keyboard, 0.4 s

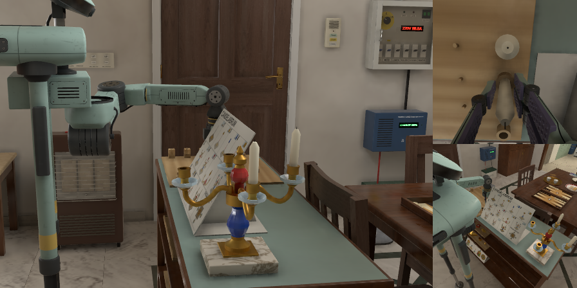R 9 462 1788, 0 100 0, 18 0 -98, 30. Base. Camera 515, 0 21 98, 100 -2 0

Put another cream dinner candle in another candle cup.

> x19
